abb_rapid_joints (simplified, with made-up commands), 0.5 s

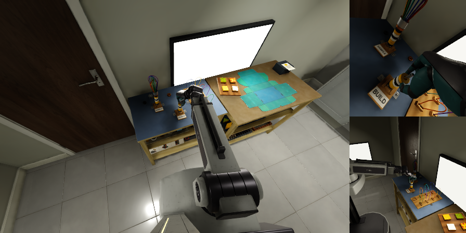R joints -1 79 34 24 -49 -41, 641 77 129, -1 1 -100, 86 51 0, 9, tips 16 25 122, 15 66 123, 7 33 71, -8 28 65, -16 31 56. Torso joints 705. Base. Camera 24 166 892, 55 -4 -84, -8 -100 0
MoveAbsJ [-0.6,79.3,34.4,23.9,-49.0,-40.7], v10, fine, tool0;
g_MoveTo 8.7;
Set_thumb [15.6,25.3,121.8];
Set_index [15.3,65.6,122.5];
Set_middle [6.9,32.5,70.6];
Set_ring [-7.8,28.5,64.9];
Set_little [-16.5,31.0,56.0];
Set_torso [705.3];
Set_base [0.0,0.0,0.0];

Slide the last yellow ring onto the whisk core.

g_MoveTo 16.1;
Set_thumb [15.4,19.1,121.9];
Set_index [15.2,71.9,122.8];
Set_middle [6.8,31.7,71.1];
Set_ring [-7.0,28.4,64.8];
Set_little [-16.9,30.9,57.3];
Set_base [0.0,-0.1,0.0];
